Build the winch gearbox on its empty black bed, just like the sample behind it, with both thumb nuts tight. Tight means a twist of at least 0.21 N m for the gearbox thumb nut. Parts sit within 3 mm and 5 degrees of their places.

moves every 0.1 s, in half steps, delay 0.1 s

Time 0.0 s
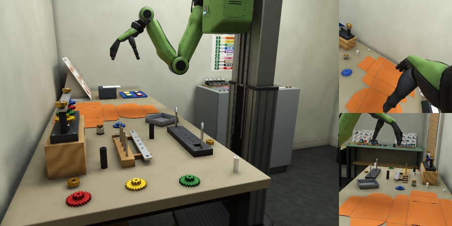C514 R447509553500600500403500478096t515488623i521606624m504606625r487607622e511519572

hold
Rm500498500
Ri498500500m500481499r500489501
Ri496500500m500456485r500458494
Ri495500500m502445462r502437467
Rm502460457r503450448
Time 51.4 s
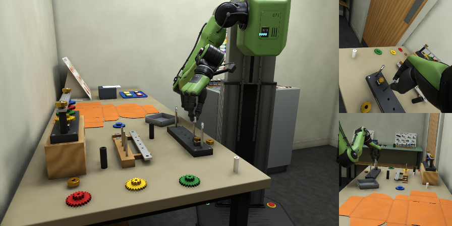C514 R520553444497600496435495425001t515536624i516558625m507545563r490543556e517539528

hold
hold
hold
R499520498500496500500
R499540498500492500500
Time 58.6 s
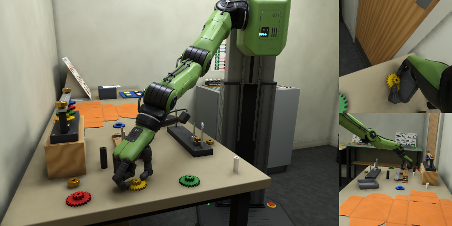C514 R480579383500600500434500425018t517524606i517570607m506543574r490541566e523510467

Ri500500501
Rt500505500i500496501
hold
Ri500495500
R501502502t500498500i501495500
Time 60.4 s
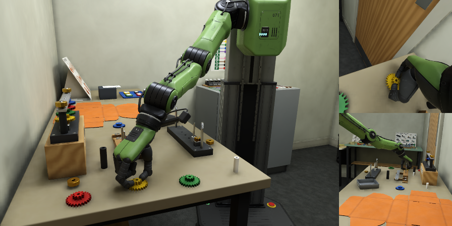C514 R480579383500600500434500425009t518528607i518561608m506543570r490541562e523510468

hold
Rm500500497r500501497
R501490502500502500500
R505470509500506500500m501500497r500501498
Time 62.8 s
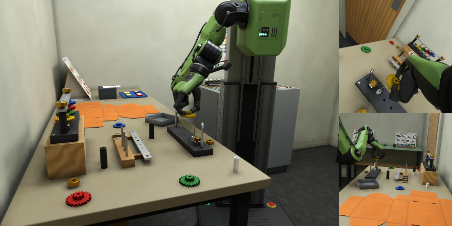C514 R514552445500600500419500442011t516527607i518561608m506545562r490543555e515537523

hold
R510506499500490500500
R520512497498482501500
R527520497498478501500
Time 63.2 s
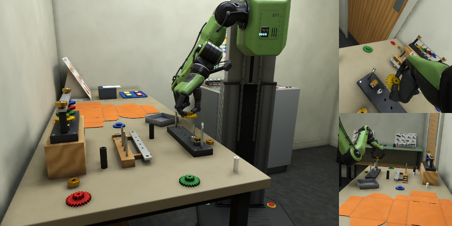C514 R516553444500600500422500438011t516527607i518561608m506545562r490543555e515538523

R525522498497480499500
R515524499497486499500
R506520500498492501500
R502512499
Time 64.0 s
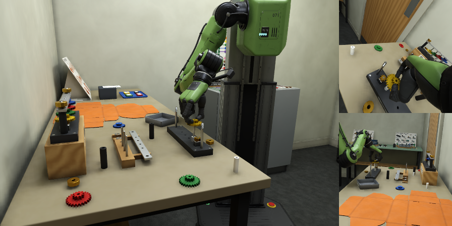C514 R520558444500600498431499428011t516527607i518561608m506545562r490543555e518540529

R498528501501490504500
R498538501503484503500
R500542500503484503500
R500536500503486503500
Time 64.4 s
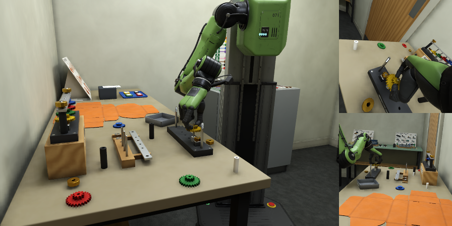C514 R519565444498600500437499423011t516527607i518561608m506545562r490543555e519540532

R501526502501492502500
R500514500
hold
R502500499500500500500
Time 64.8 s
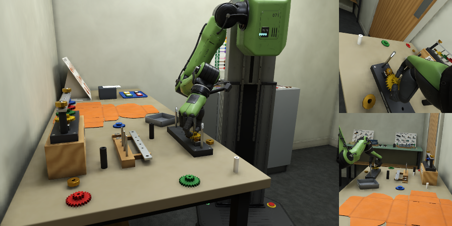C514 R519569444497600501441499419011t516527607i518561608m506545562r490543555e520540534

hold
R500500500t500502499i501494497
Rt500501499i500498499
Rt500499500i500501500
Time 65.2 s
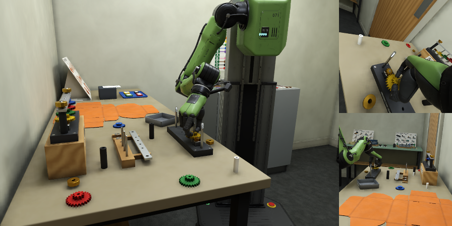C514 R519569444497600501441499419011t516527607i518561608m506545562r490543555e520540534

Rt500498500i500502500
Rt500496501i500503500
Rt499495501i499504500
Rt499495500i499509500m500499504r500499504
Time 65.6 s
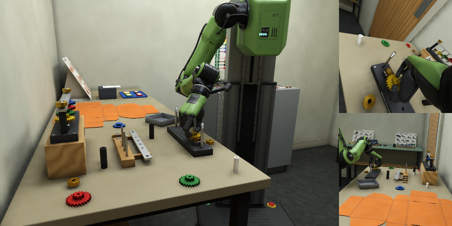C514 R519569444497600501441499419015t516524607i518563608m506545562r490543555e520540534

Rt500496499i499509499m500498507r500498506
Rm500498507r500497507
Rt501501500i500501500m500500506r500499506
Rt501503500m500500505r500500504
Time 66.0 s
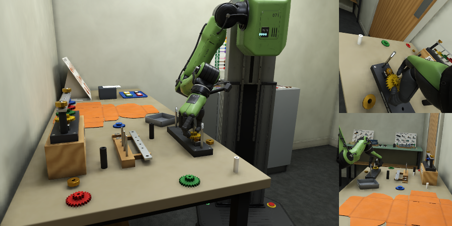C514 R519569444497600501441499419023t516520606i517572607m506543570r490540562e520540534

hold
Ri500499500m500500502r500500501
Rt500501500r500500501
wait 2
R500474500500506500500
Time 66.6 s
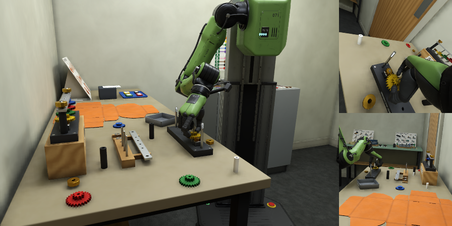C514 R519569444497600501441499419019t517523607i517571608m506543574r490540566e520540534

R500446500500512500500
R493428498500520500500
R483426495500526500500
R468444492500530500500
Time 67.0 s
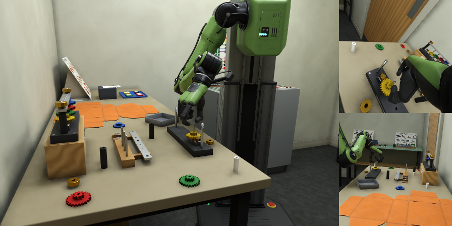C514 R518558444497600501432499426019t517523607i517571608m506543574r490540566e518540529

R454466491500532500500
R445482487501534502500
R442488486499532503500
R438494488497532503500
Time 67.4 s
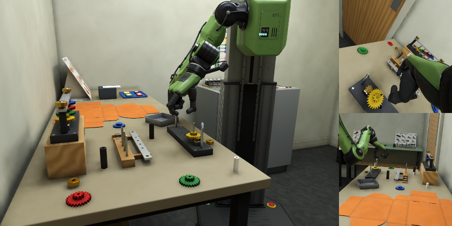C514 R509551442497600501417498444019t517523607i517571608m506543574r490540566e513536521

R434496487497534503500
R429498485497534503500
R422500483497532503500
R413506482498532505500
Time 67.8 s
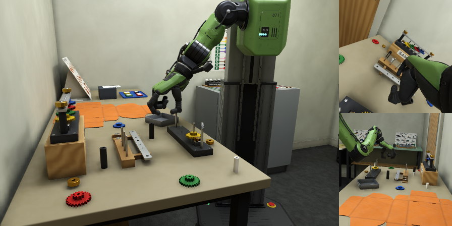C514 R495551438495600500406496466019t517523607i517571608m506543574r490540566e508532516

R404508480498532505500
R399508478498528505500
R399510478498522505500
R414510484497516503500
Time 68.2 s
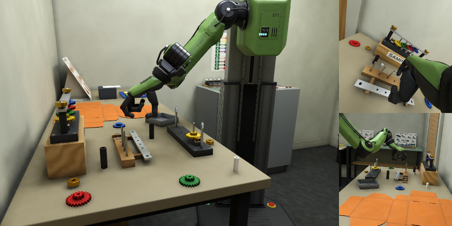C514 R475553434493600500401493487019t517523607i517571608m506543574r490540566e503526510

R437508488499512503500
R464504494
hold
hold
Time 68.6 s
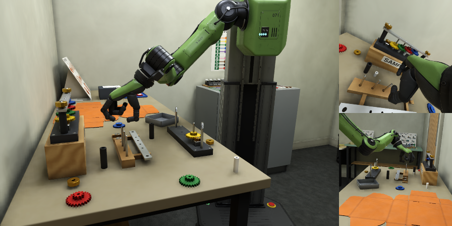C514 R463554431492600500401492494019t517523607i517571608m506543574r490540566e501522506

hold
hold
hold
R500508500498498501500t500504500i500495500
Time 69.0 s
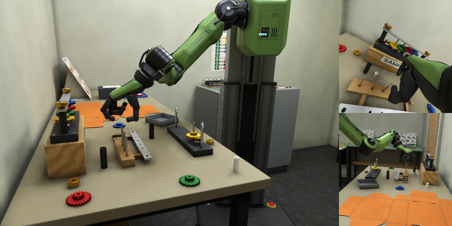C514 R463554431491600500401491494019t517523607i517571608m506543574r490540566e500522506

R501516502498496501500
R501524502500494500500i501495500
R502526499500494500500t501502500i501495500
R502528499500492500500t501502500
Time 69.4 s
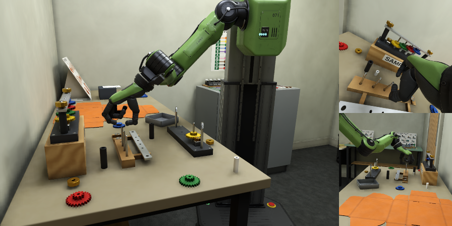C514 R463558432491600499401491491012t517527607i518566608m506543574r490540566e501523508

R500526500500492500500t500502500i500497500
R500520500t500503500
R502514499500496500500
R502508499t500501499i500497499m500500499r500500499
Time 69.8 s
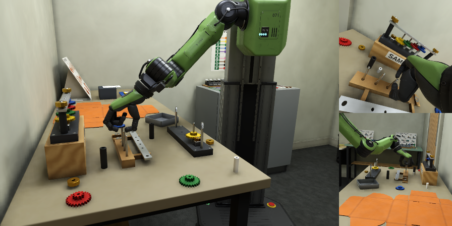C514 R463563431491600499401491487007t517530607i518562608m506543574r490540566e501525509

Rt500502500i500499500m500500501r500500501
Rt500501499i500498499m500501500r500500499
Rt500501500i500501500m500500501r500500501
Rt500503500i500496500
Rt500504501
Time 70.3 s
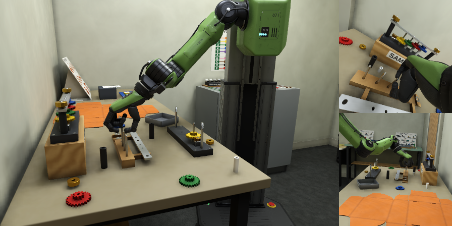C514 R463563431491600499401491486005t517532606i518561607m506543574r490540566e502525510

Rt500504500i501495500
Rt500503500i501495500
Rt500502500i501495500
Rt500499500i500498500
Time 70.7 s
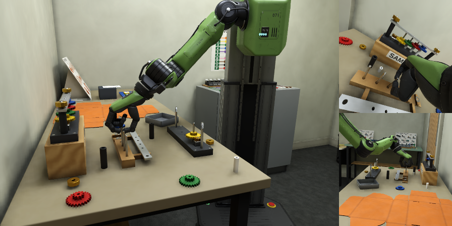C514 R463563431491600499401491486000t518536607i519555608m506543574r490540567e502525510

Rt500500499i500499499m500500499r500500499
Rt500503497i500497497m500500497r500500497
Rt501504497
Rt501505498i501495498m500500497r500500497
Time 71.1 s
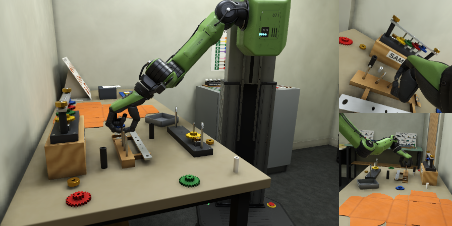C514 R463563431491600499401491486000t517536606i519554607m506543572r490540565e502525510

Ri501496499m500500497r500500497
Rm500500497r500500497
Ri500496498m500500497r500500497
R500496500t500505498i500495498m500500497r500501497
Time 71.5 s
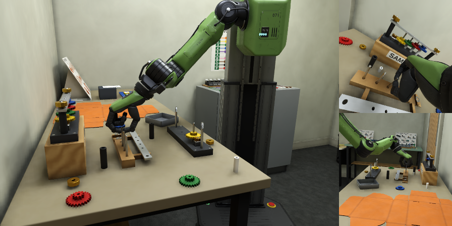C514 R463563431491600499401491486000t518537606i519553608m506543569r490540561e502525510

R500474500500506500500
R504450501500514500500m500500497r500501497
R524436509500514500500
R546432518500510500500
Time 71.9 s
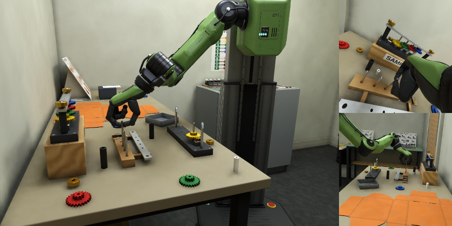C514 R464557432491600499401491492000t517537606i519553608m507543565r490542557e501524508

R569446529500500500500m500501498r500501499
R587464535500490500500
R594482539502480499500
R592490538502474499500
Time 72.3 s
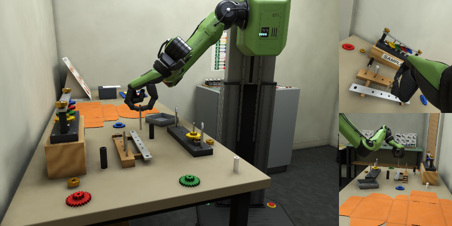C514 R479547438490600498401490489000t517537606i519553608m507544563r490543556e501524511

R584496534502470499500
R578500528501468497500
R570504524501468497500
R563506523502468499500
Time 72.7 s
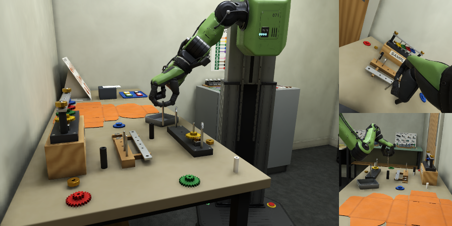C514 R496546445491600497406491468000t517537606i519553608m507544563r490543556e503529519

R559508522502468499500
R556508521499468498500
R553510519499468498500
R551514518500468500500
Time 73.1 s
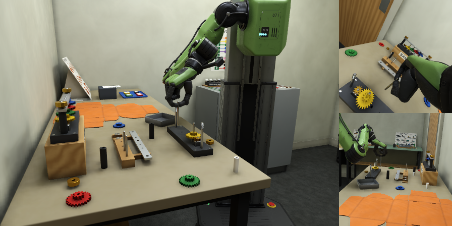C514 R507547449492600495416491447000t517537606i519553608m507544563r490543556e506531527

R544522516502470499500
R536524513499474498500
R522518507499484498500
hold
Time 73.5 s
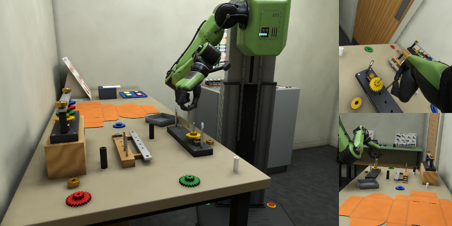C514 R516551452494600493428491431000t517537606i519553608m507544563r490543556e508533535

hold
R502500499
R502502499
R501512502500496500500
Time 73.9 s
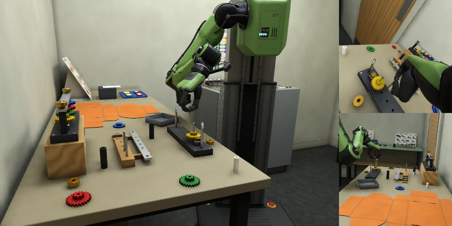C514 R516552452494600494429491431000t517537606i519553608m507544563r490543556e509534536

R501524502500490500500
R500532500498486501500
R502534499498486501500
R500530500500488500500
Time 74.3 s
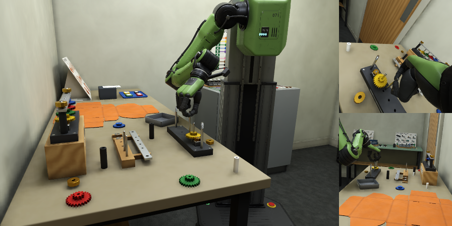C514 R516557452494600493434490426000t517537606i519553608m507544563r490543556e508533540

R503522501500492500500
R500512500
hold
hold
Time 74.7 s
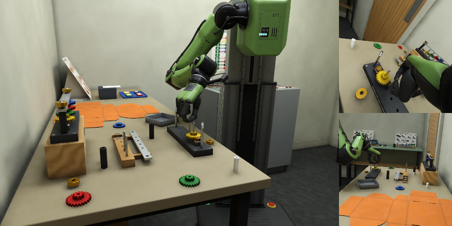C514 R516561453494600492437490423000t517537606i519553608m507544563r490543556e508532543

hold
R502510499500496500500
R502522499500492500500
R501518502
hold
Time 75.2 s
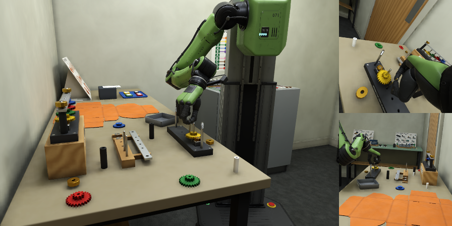C514 R516563452494600492440490421000t517537606i519553608m507544563r490543556e509532545

Rt502505498i501495497m500501500r500501500
hold
Rt501503499i501496498
Rt500501499i500499499m500499500r500499500
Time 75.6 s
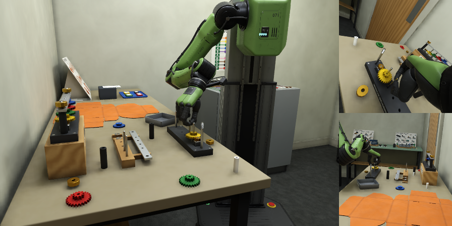C514 R516564453494600492440490420000t518537606i519553608m507545563r490543556e508532545

Rt499499500i500501500
Rt499498500i499502500
Rt500497500i500503500
Rt500496500i499504500
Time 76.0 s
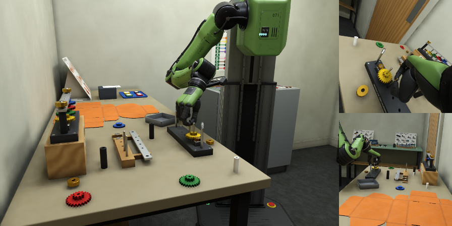C514 R516564453494600492440490420000t517535606i519554608m507544563r490542556e508532545

Ri499507500m500499505r500499504
Rt500499500m500498507r500498506
Rm500500508r500498506
Rm500501506r500499506
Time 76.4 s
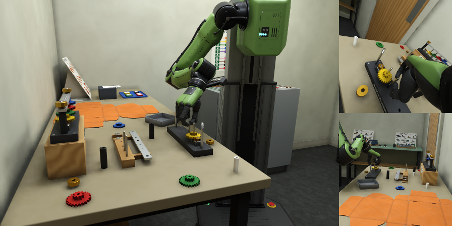C514 R516564453494600492440490420005t517531606i518561608m507543567r490541560e509532545

hold
Rm500500502
Rr500500501
R500498500
R500488500500504500500m500500501
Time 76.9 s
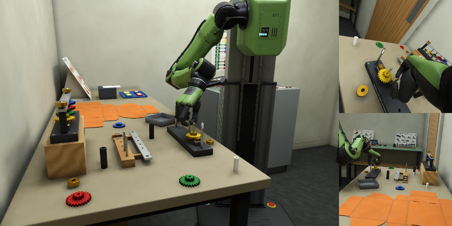C514 R516564453494600492440490420006t517532606i518562608m507543573r490540565e509532545

R500476500500508500500
R500472500500510500500
R500474500500508500500
R500484500
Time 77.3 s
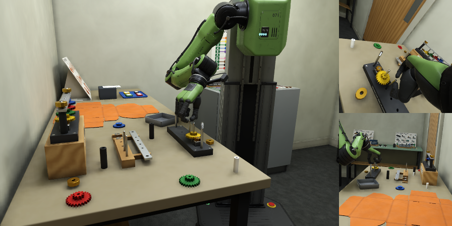C514 R516560453494600492437490423006t517532606i518562608m507543574r490540566e508532543

R500494500500502500500
hold
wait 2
Rt501497505i499504506
Rt500486514i497517515
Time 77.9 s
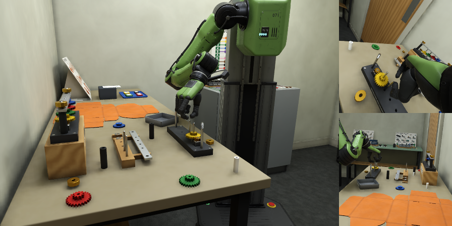C514 R516558453494600492435490425006t517532606i518562608m507543574r490540566e508532542

Rt502469518i497533516
Rt499465512i499533509
Rt499473503i501524500
Rt497485498
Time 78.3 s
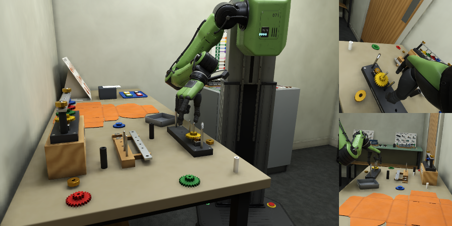C514 R516558453494600492435490425051t518503625i514595626m507543574r490540566e508532542

hold
hold
R494480496500510500500t499505501i499496501
R487460492500522500500t500511501i500489501
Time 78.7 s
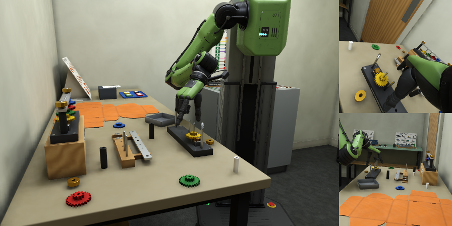C514 R516558453494600492435490425071t515488623i515605624m507543574r490540566e508532542

R476458487502528499500t500515501i500488501
R468470486502532499500t500512500i500487500
R461480484502532499500t500511500i500487500
R455486482502532499500t500512500i500487500
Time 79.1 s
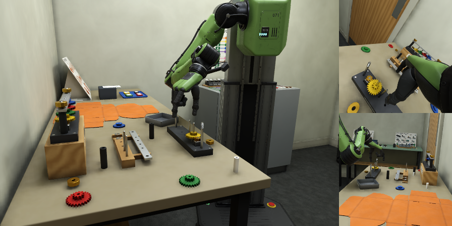C514 R512551450494600494422491438049t515503625i515591625m507543574r490540566e508533532

R453492480502532499500t500513500i500487500
R451494481502532499500t500511500i500488500
R451498481502532499500t500509500i500488500
R448502478501532497500t500509500i500493500
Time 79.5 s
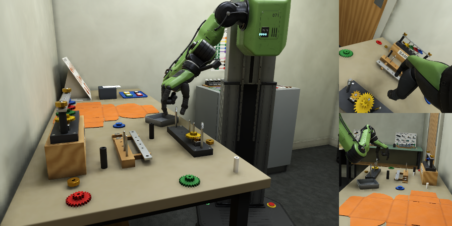C514 R502549446494600497410493458026t515518625i515574625m507543574r490540566e506532524

R443506476501532497500t500509500i500495500
R441508476499530498500t500501499
R441510478500526500500t500505498i501491498m500500498r500500498
R447510481500520500500t500501500i500499500m499500500r500500501
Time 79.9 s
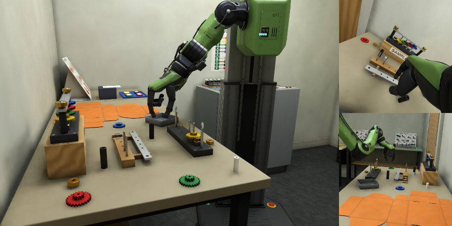C514 R491550441495600499402495480013t515527624i515566625m507543574r490540566e505529515

R466506488500512500500t500506499i500497499m500500499r500500499
Rt500508499i500495499m500500497r500500497
Rt500499500i500501500m500500501r500500501
Rt500501500i500498500m500500501r500500501
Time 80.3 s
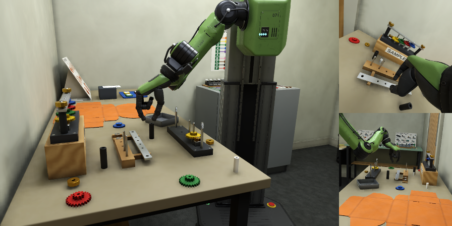C514 R484552439495600500401495490005t515532623i516561624m507543572r490540564e504528512

Rt499496501i499505501m500500502r500500502
Rt500498501
Rr500500501 B500500505
B500500519
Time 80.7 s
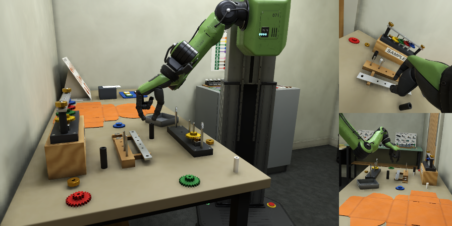C514 R484551439495600500401495490008t515530624i515564625m507543574r490540565e504528512

R502500499 B499500538
R503500497 B499500553
B500500558
B501500555
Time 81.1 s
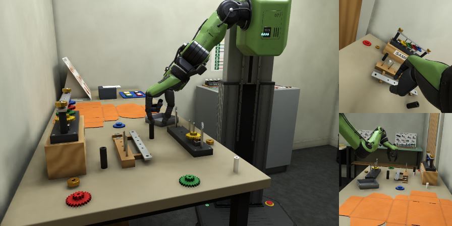C514 R494552428495600499402495480010t515529624i515565625m507543574r490540566e508528503

B500500543
B500500524
B504500507
R499500503 B513500499
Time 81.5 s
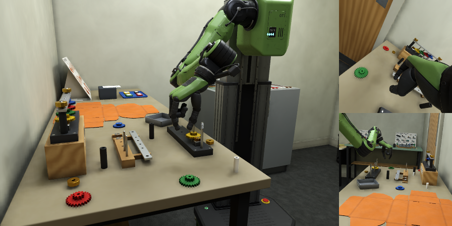C514 R511551415495600499405495468010t515529624i515565625m507543574r490540566e514528492

B527500498
B540500500
B551500500
B559500501
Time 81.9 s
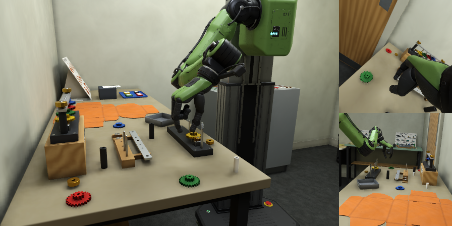C514 R512551406495600498405495468010t515529624i515565625m507543574r490540566e516528482

B563500501
B565500501
B563500501
B558500501
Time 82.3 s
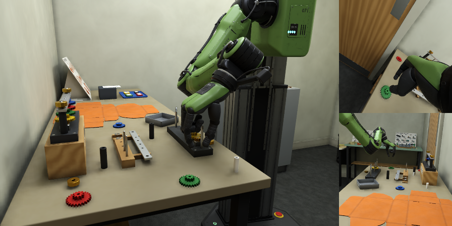C514 R518552380495600499405495468010t515529624i515565625m507543574r490540566e521528456

B550500501
B540500501
B528500501
B513500500
